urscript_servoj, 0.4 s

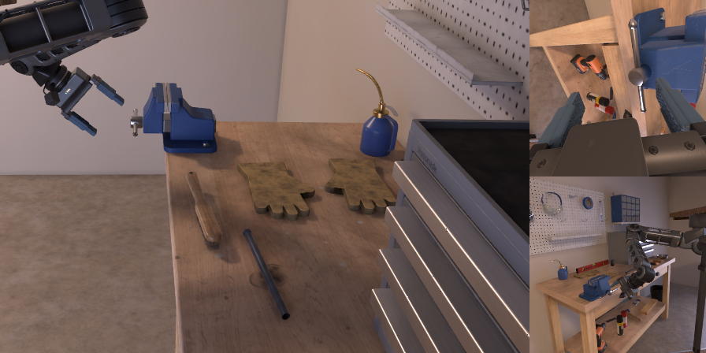R joints 24 103 -116 121 58 -102 55, 820 64 941, 54 -55 -64, 44 -46 77, 94. Torso joints 304. Camera -250 -1123 1571, 75 50 -44, 58 -81 8
servoj([0.4178, 1.8033, -2.0226, 2.1077, 1.0148, -1.7734, 0.9628])
rq_move(0)
set_torso([0.304])

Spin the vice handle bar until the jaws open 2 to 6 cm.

servoj([0.4357, 1.8025, -2.0216, 2.0442, 0.9972, -1.7290, 0.8940])
